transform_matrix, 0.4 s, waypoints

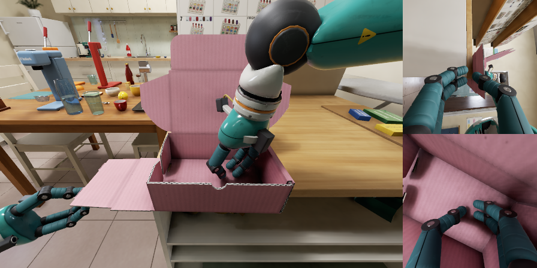R 434 -57 843, 19 12 -97, 50 -87 -1, 12, tips 0 -15 145, 12 14 147, -12 14 146. L 413 257 785, 47 -87 14, -6 13 99, 7, tips 0 13 146, 12 -11 146, -12 -12 147. Base. Head 0 30. Camera 198 0 1065, 87 0 -50, 0 -100 0
right matrix: 0.847 0.497 0.186 0.434 0.483 -0.867 0.121 -0.057 0.222 -0.013 -0.975 0.843; gripper: 0.012; thumb: 0.000 -0.015 0.145; index: 0.012 0.014 0.147; middle: -0.012 0.014 0.146
left matrix: 0.878 -0.060 0.474 0.413 0.478 0.128 -0.869 0.257 -0.009 0.990 0.141 0.785; gripper: 0.007; thumb: 0.000 0.013 0.146; index: 0.012 -0.011 0.146; middle: -0.012 -0.012 0.147
base: 0.000 0.000 0.000
head: -0.002 0.522

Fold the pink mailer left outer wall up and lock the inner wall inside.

right matrix: 0.849 0.496 0.182 0.433 0.480 -0.868 0.127 -0.058 0.221 -0.021 -0.975 0.833; gripper: 0.018; middle: -0.012 0.025 0.150
left matrix: 0.878 -0.058 0.475 0.414 0.479 0.124 -0.869 0.220 -0.008 0.991 0.137 0.785; gripper: 0.008; index: 0.012 -0.012 0.146
